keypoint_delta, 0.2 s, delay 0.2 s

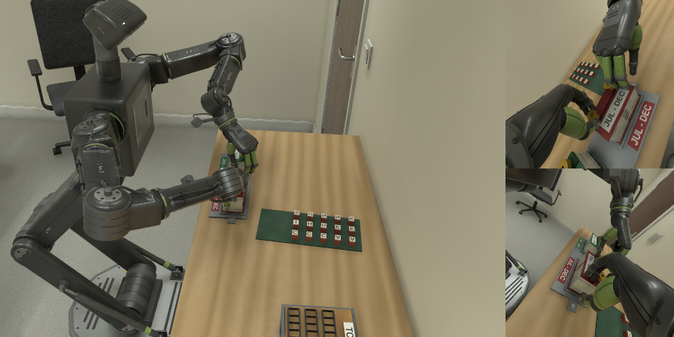R -42 803 1072, 3 96 28, 7 -28 96, 33, tips 15 23 124, 23 71 125, 6 71 125, -10 40 66, -22 39 59. L -7 789 1188, 5 100 -5, -79 7 60, 16, tips 20 -32 123, 23 -64 125, 6 -62 124, -10 -43 56, -22 -42 51. Base. Camera 880, 2 55 84, 100 -3 0

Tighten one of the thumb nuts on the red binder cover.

R500508501497502491498501501t500500500i500500500m499501502r500500500l500500500 L500501500512499491489501509t491472487i499516495m500511495r500499500l500500500 B500500500
